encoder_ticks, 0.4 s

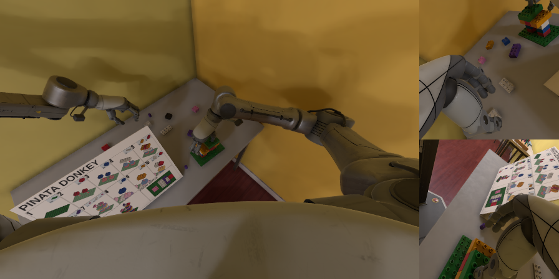R joints 45 35 -60 118 83 -74 -45, 427 -6 122, 1 -1 -100, -56 83 -1, 72, tips 11 6 134, 26 94 136, 7 94 136, -11 44 71. L joints 79 80 -120 99 -19 21 88, 556 329 170, 0 0 -100, -44 90 0, 42, tips 14 -22 134, 26 -80 135, 7 -80 135, -11 -43 71. Torso joints 791. Base. Camera 120 -3 713, 50 -4 -87, -7 -100 0
2561,2450,1361,3396,2988,1210,1539,72,11,6,134,26,94,136,7,94,136,-11,44,71,2950,2953,677,3179,1829,2287,3047,42,14,-22,134,26,-80,135,7,-80,135,-11,-43,71,791,0,0,2048

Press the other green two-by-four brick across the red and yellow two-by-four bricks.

2550,2444,1353,3363,2991,1220,1504,68,12,9,134,26,94,136,7,94,136,-11,44,71,2950,2947,678,3171,1832,2292,3047,42,14,-21,134,26,-80,135,7,-80,135,-11,-43,71,790,0,0,2048
